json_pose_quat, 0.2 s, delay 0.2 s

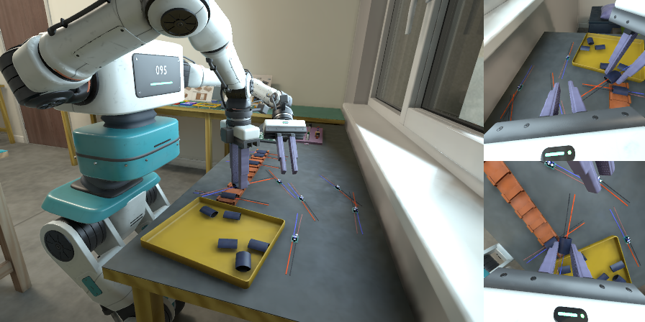R 354 32 72, 3 3 -100, 73 -68 0, 30. L 481 115 97, 26 -70 -66, -94 -35 0, 22. Base. Camera 545 -613 378, -26 90 -34, 96 29 3
{"right": {"position": [0.354, 0.032, 0.072], "rotation": [0.007, -0.916, -0.400, -0.021], "gripper": 0.030}, "left": {"position": [0.481, 0.115, 0.097], "rotation": [0.235, 0.749, -0.519, 0.337], "gripper": 0.022}, "base": [0.000, 0.000, 0.000]}

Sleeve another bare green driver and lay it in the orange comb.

{"right": {"position": [0.323, 0.085, 0.063], "rotation": [0.002, -0.995, -0.095, -0.005], "gripper": 0.027}, "left": {"position": [0.516, 0.143, 0.050], "rotation": [0.227, 0.765, -0.486, 0.357]}}
